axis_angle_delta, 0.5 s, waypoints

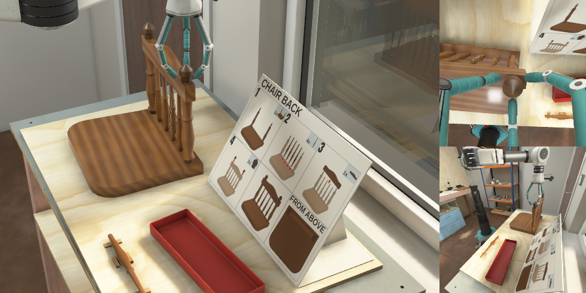R 410 -725 297, 0 0 -100, -97 -26 0, 44, tips 0 -28 199, 25 14 199, -25 14 199. Base. Camera -964 -1198 1018, 81 23 -54, 27 -96 0

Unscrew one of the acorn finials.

position: 0.1 0.0 0.0; rotation: 0.04 0.05 1.00 3.0; gripper: 2.7; thumb: 0.0 0.9 0.0; index: -0.7 -0.4 0.0; middle: 0.7 -0.4 0.0
base: 0.0 0.0 0.0
